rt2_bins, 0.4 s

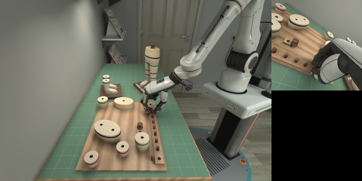R 596 -35 37, 6 -3 -100, 85 -52 7, 13, tips 22 51 176, 33 86 178, 9 85 177, -14 57 93, -30 56 84. Base. Camera 911 464 492, -34 -79 -50, -92 39 1

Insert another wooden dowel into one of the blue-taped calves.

0 129 126 128 128 128 128 237 127 126 129 129 127 129 128 126 129 128 128 131 128 127 130 128 128 128
